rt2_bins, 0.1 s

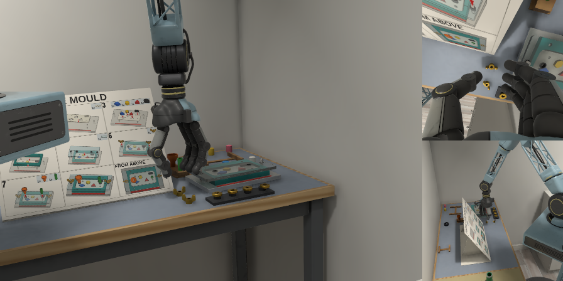R 645 -61 877, 0 -1 -100, 85 -53 0, 43, tips 0 -35 175, 30 32 177, 0 31 178, -30 32 178. Camera -428 -617 1198, 90 39 -21, 39 -92 -5

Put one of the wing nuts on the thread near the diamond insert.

0 128 129 126 128 127 129 175 128 128 128 128 128 128 128 128 128 128 128 128
